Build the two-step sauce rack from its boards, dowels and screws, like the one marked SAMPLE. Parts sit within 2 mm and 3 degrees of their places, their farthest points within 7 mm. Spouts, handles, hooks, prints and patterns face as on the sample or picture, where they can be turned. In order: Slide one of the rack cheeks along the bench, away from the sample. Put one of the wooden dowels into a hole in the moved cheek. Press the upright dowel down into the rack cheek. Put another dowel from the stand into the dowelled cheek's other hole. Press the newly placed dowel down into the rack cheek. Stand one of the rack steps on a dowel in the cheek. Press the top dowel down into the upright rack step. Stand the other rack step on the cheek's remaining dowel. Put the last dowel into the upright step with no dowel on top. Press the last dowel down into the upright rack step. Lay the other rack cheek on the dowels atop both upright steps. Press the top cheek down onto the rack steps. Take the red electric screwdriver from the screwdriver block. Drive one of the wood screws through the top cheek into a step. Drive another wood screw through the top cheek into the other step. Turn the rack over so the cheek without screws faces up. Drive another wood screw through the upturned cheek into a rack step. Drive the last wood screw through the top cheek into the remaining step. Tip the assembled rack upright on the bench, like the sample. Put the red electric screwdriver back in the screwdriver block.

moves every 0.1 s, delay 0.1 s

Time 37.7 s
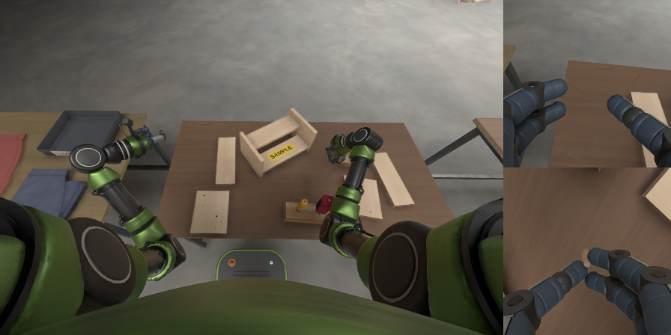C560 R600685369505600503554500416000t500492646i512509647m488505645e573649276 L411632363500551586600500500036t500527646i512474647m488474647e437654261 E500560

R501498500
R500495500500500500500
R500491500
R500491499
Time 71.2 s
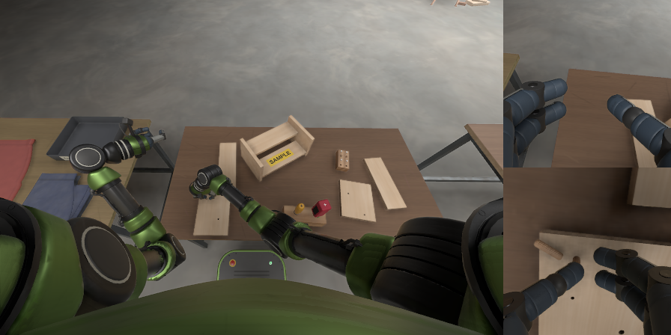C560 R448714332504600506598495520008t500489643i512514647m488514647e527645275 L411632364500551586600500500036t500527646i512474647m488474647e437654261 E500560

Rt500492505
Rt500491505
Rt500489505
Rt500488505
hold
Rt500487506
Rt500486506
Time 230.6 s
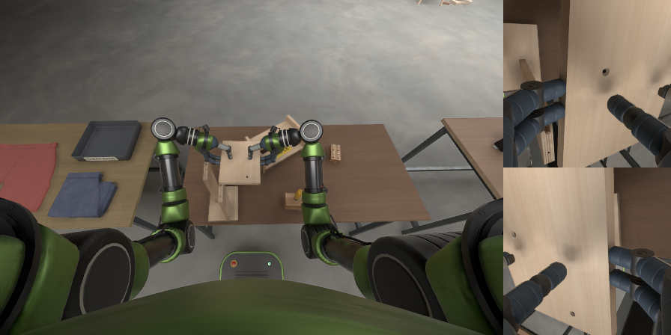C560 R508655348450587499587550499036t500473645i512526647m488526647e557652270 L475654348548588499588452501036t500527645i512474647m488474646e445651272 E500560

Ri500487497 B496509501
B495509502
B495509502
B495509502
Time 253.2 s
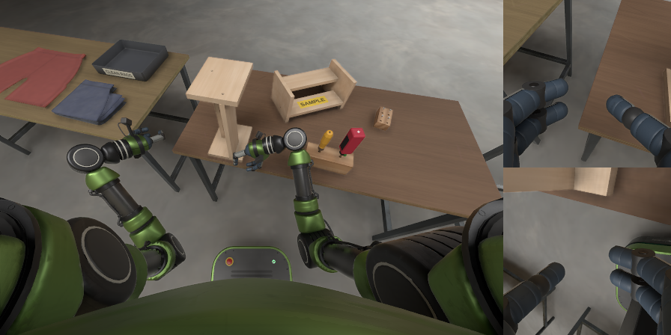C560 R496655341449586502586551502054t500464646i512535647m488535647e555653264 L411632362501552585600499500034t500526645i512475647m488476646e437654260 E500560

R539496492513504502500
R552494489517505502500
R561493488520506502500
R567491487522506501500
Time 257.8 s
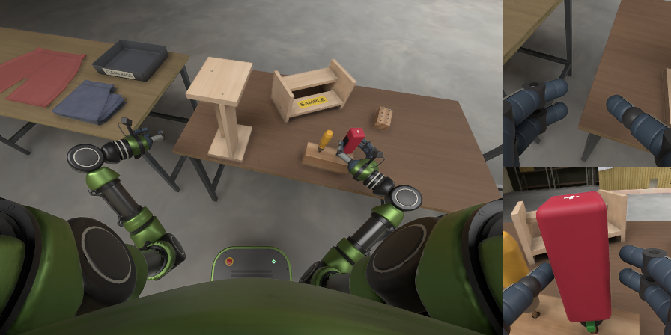C560 R594633351500513599600500500053t500465646i512535647m488534647e553655240 L411632362501552585600499500034t500526645i512475647m488476646e436654260 E500560

Rt500505500i500495500m500495500
Rt500505500i500495500m500495500
Rt500505500i500495500m500494500
Rt500505500i500494500m500494500
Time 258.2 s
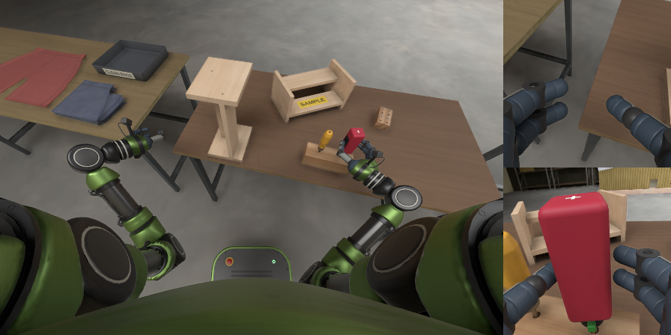C560 R594633351500513599600500500043t500470646i512530647m488529647e553655240 L411632362501552585600499500034t500526645i512475647m488476646e436654260 E500560

Rt500502500i500494500m500498500
Ri500499500
Rt500516495i500490497m500488496
Rt500529488i500479492m500477492
Rt500538481i500471488m500470488
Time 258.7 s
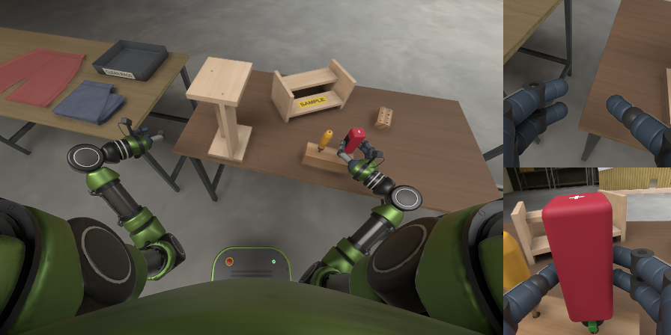C560 R594633351500513599600500500036t500473645i512526647m488526647e553655240 L411632362501552585600499500034t500526645i512475647m488476646e436654260 E500560

R500499499t500536482m500470488
R501496499t500535483i500470488m500469488
R501491499
R501481499
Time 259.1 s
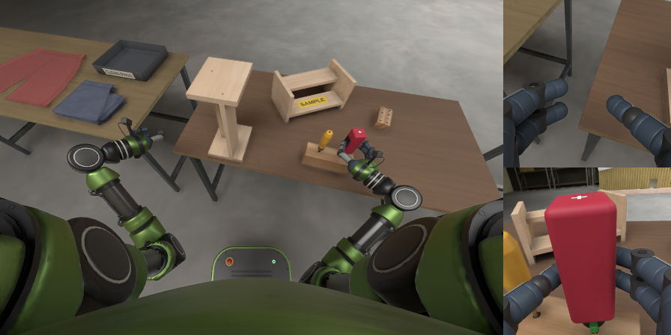C560 R594633351500514599600500500035t500474644i512526646m488526647e553655240 L411632362501552585600499500034t500526645i512475647m488476646e436654260 E500560

R500472499
R500465498
R500461498
R500461498
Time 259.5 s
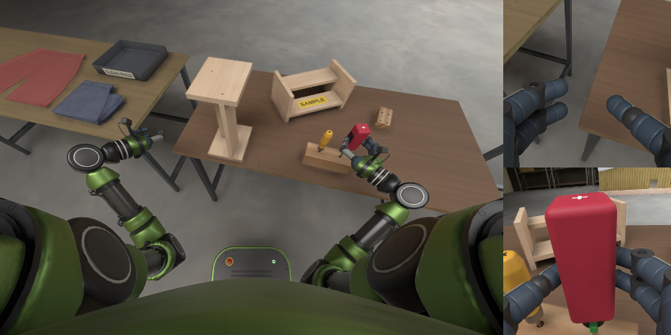C560 R594625351500514599600500500035t500474644i512526646m488526647e556655243 L411632362501552585600499500034t500526645i512475647m488476646e436654260 E500560

R500463499
R500470499
R500477499
R500486499
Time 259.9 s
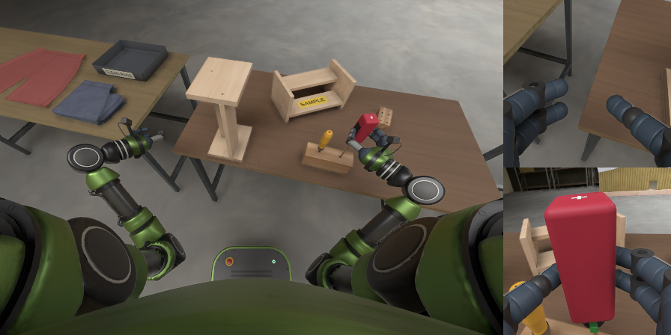C560 R594614351500514599600500500035t500474644i512526646m488527647e561655247 L411632362501552585600499500034t500526645i512475647m488476646e436654260 E500560

hold
hold
hold
hold
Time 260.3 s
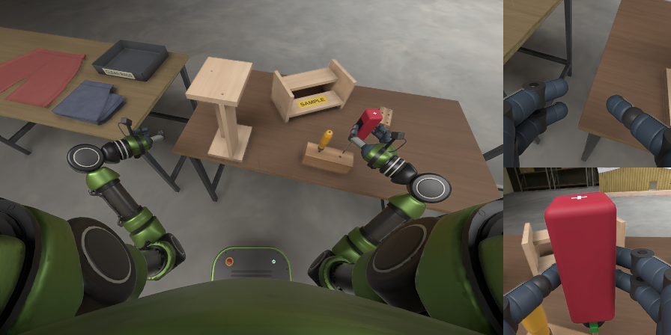C560 R594612351500514599600500500035t500474644i512526646m488527647e562655248 L411632362501552585600499500034t500526645i512475647m488476646e436654260 E500560

hold
hold
R499499499
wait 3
R503498503
R508497508500501500500
R517496517501503500500
R526495526501505501500
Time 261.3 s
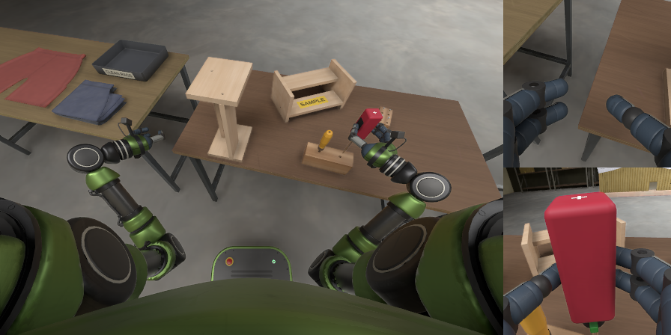C560 R596612353500513599600500499035t500474644i512526646m488527647e564655250 L411632362501552585600499500034t500526645i512475647m488476646e436654260 E500560

R534494535501507501500
R541493542500508501500
R545492546500509501500
R546492547500510501500
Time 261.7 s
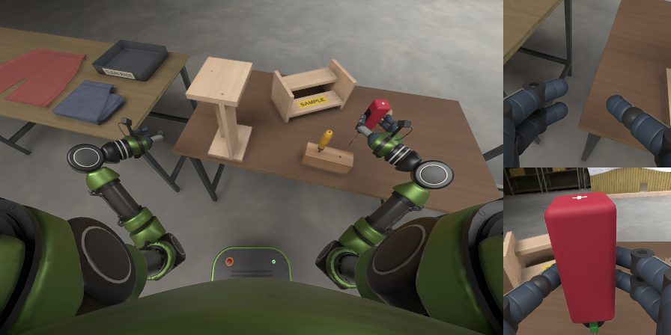C560 R606611364507513599600501493035t500474644i512526646m488527647e572653259 L411632362501552585600499500034t500526645i512475647m488476646e436654260 E500560

R547492547500511501500
R548493546500511501500
R549494545501512501500
R550495543500514501500t500534484m500469487
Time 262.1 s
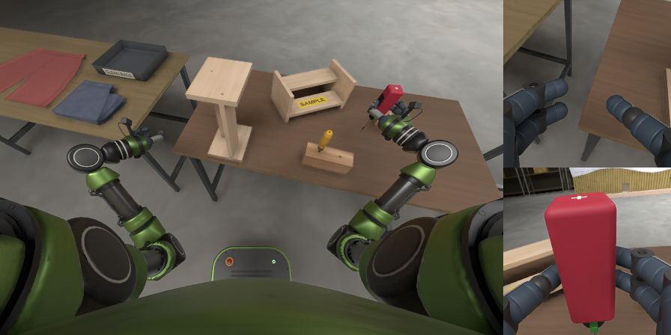C560 R623609380519513597598503481035t500474644i512526646m488527647e581649270 L411632362501552585600499500034t500526645i512475647m488476646e436654260 E500560

R552498542500516500500
R552500541500518500500
R552504541500519500500
R551506541499519500500
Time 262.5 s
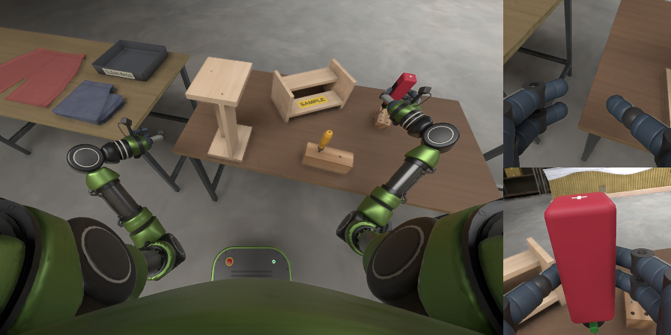C560 R638609392533514593594503466035t500474644i512526646m488526646e588644279 L411632362501552585600499500034t500526645i512475647m488476646e436654260 E500560

R550507542499518499500
R548507544499517499500
R543507543499514498500
R537505539498512498500
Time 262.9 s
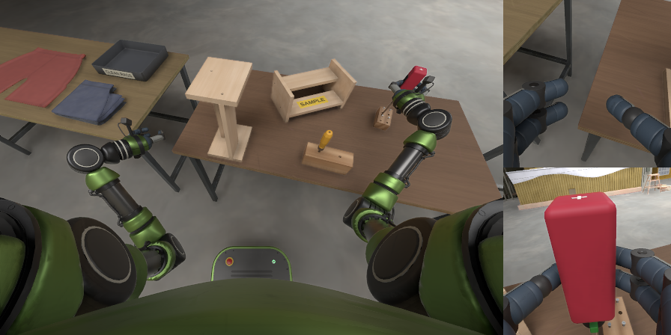C560 R654612406550514585586502449035t500474644i512526646m488526646e593637288 L411632362501552585600499500034t500526645i512475647m488476646e436654260 E500560

R528503530499509498500
R519501521499506499500
R511499511
R505498504500502500500
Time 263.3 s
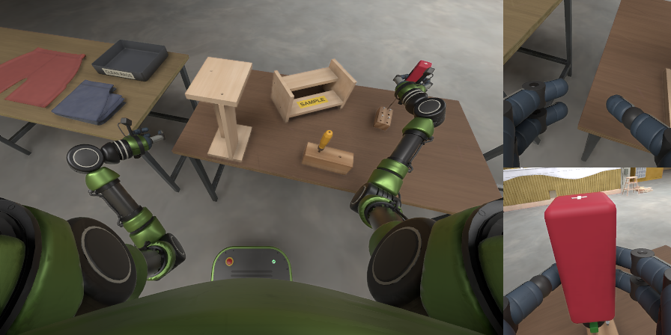C560 R663613416558515580581500441035t500474644i512526646m488526646e596631295 L411632362501552585600500500034t500526645i512475647m488476646e436654259 E500560

R501498501
hold
R499498499
hold
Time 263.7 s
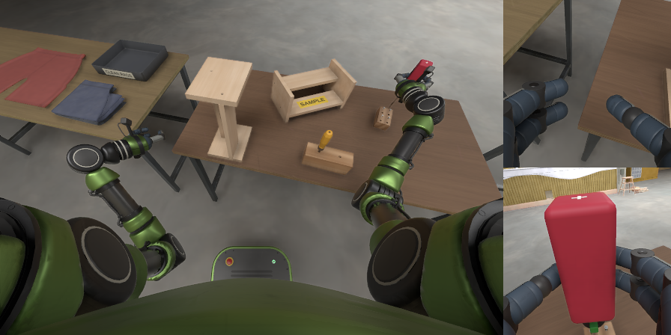C560 R664613416559515579580500440035t500474644i512526646m488526646e596631295 L411632362501552585600500500034t500526645i512475647m488476646e436654259 E500560

hold
hold
hold
R498497498
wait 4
R499502499
R499508499
R499515499
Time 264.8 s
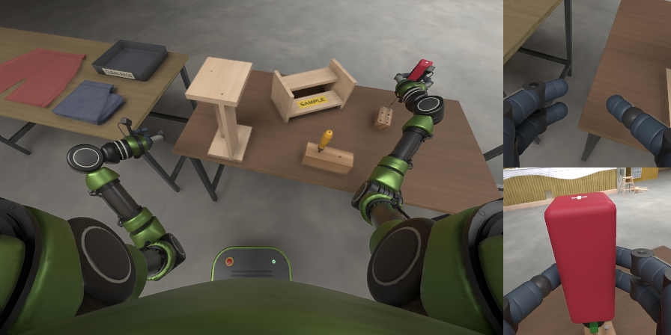C560 R664614416559515579580500440035t500474644i512526646m488526646e596631295 L411632362501552585600499500034t500526645i512475647m488476646e436654259 E500560

R499520498
R499520498500500499500t500533485i500469487
R499517498
R499510499
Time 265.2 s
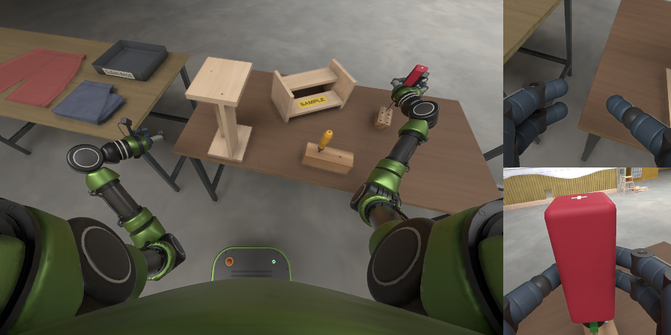C560 R664620416559515579580500440035t500474644i512526646m488526646e595633294 L411632362501552585600500500034t500526645i512475647m488476646e436654259 E500560

hold
hold
hold
hold
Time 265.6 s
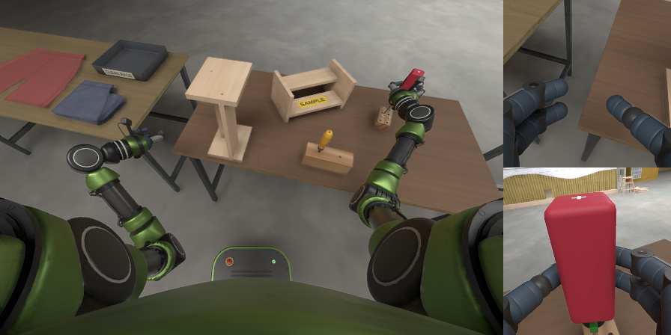C560 R664622416559515579580500440035t500474644i512526646m488526646e595633294 L411632362501552585600500500034t500526645i512475647m488476646e436654259 E500560

hold
R500499498
R500500498
R500501498
R500502499500500501500
R500503499
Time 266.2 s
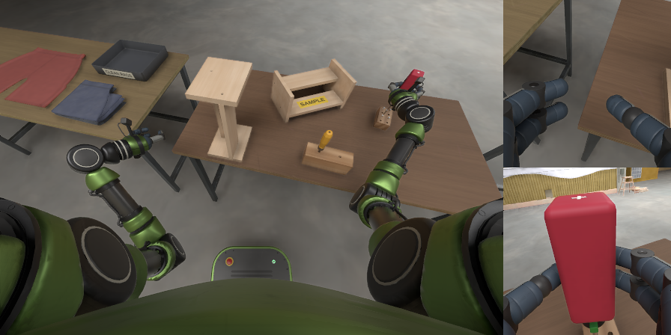C560 R664623416559515579580500440035t500474644i512526646m488526646e595633293 L411632362501552585600500500034t500526645i512475647m488476646e436654259 E500560

R499504499
R499505498
R499507498499500500500
R499509498
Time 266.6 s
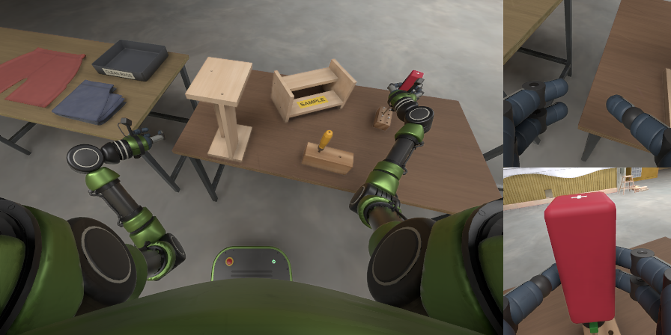C560 R664624416559515579580500440035t500474644i512526646m488526646e595633294 L411632362501552585600499500034t500526645i512475647m488476646e436654260 E500560

R499511499498500501500
R500511499
R500511499
R500510499
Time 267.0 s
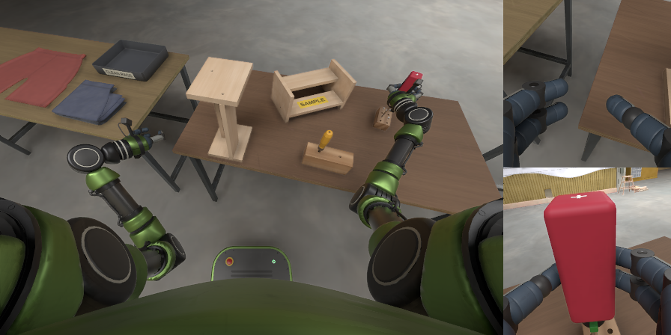C560 R664624417559515579580500440035t500474644i512526646m488526646e595633294 L411632362501552585600499500034t500526645i512475647m488476646e437654260 E500560

R500509499
R500506500
R500502500499500501500
R500496500500500500500
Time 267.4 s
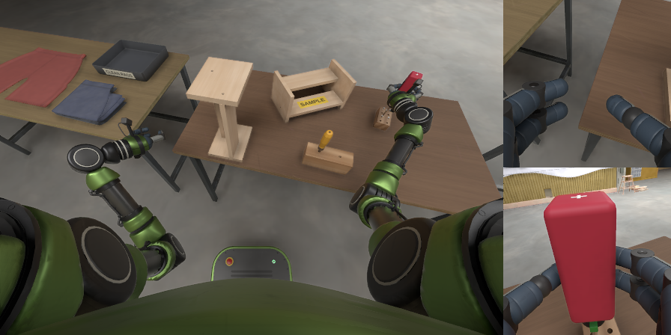C560 R664624417559515579580500440035t500474644i512526646m488526646e595633294 L411632362501552585600499500034t500526645i512475647m488476646e436654260 E500560

R500489500
R500482499
R499474499
R499469498
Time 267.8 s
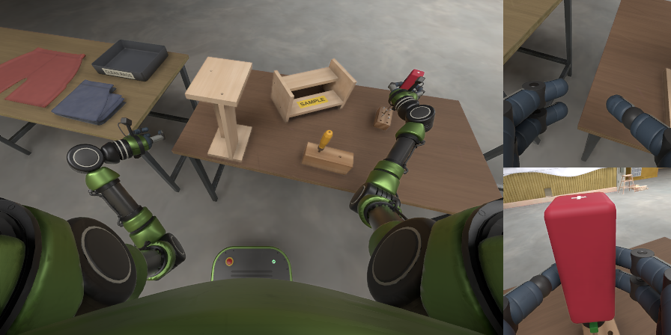C560 R664620416559515579580500440035t500474644i512526646m488526646e595633294 L411632362500552585600500500034t500526645i512475647m488476646e436653259 E500560

R499469498
R499470499
R499476499
R499482499
